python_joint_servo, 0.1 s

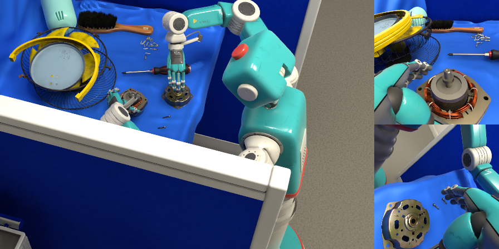R joints 115 55 -94 93 -48 85 110, 344 -145 79, -3 -3 -100, -33 94 -1, 63, tips 10 -18 75, 14 80 76, 2 80 77, -9 80 74, -19 77 61. L joints 75 9 -38 59 80 -69 11, 467 -43 45, -36 -60 -71, -85 53 -2, 63, tips 10 16 76, 14 -78 76, 3 -80 76, -8 -82 73, -19 -79 59. Torso joints 165. Camera 67 981 1457, 12 -57 -81, -96 -27 4
right.servo_j([2.004, 0.967, -1.648, 1.630, -0.829, 1.492, 1.916])
right.gripper.move(0.063)
right.move_thumb(0.010, -0.018, 0.075)
right.move_index(0.014, 0.080, 0.076)
right.move_middle(0.002, 0.080, 0.077)
right.move_ring(-0.009, 0.080, 0.074)
right.move_little(-0.019, 0.077, 0.061)
left.servo_j([1.310, 0.159, -0.667, 1.034, 1.398, -1.210, 0.200])
left.gripper.move(0.063)
left.move_thumb(0.010, 0.016, 0.076)
left.move_index(0.014, -0.078, 0.076)
left.move_middle(0.003, -0.080, 0.076)
left.move_ring(-0.008, -0.082, 0.073)
left.move_little(-0.019, -0.079, 0.059)
torso.move(0.165)

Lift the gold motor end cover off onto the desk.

right.servo_j([2.090, 1.005, -1.605, 1.575, -0.779, 1.642, 1.926])
right.move_thumb(0.010, -0.019, 0.075)
right.move_index(0.014, 0.079, 0.076)
right.move_little(-0.018, 0.077, 0.061)
left.servo_j([1.272, 0.167, -0.706, 1.119, 1.321, -1.168, 0.300])
left.move_thumb(0.010, 0.019, 0.074)
left.move_index(0.014, -0.081, 0.075)
left.move_middle(0.003, -0.081, 0.076)
